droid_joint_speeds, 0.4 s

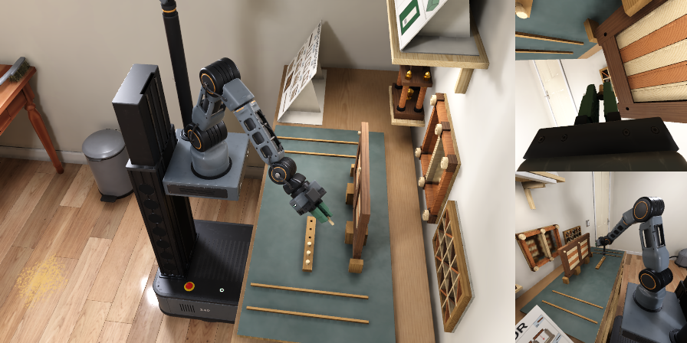R joints 39 15 118 -34 -13 -142, 497 -328 196, 73 -44 -53, 58 80 14, 11. Torso joints 502. Base. Camera 459 -1241 1322, -12 69 -72, 99 14 -3

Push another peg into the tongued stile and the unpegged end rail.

[0.28, 0.23, -0.16, -0.64, -1.18, 0.02, 0.93, 0.000, 0.000, 0.000, 0.000]
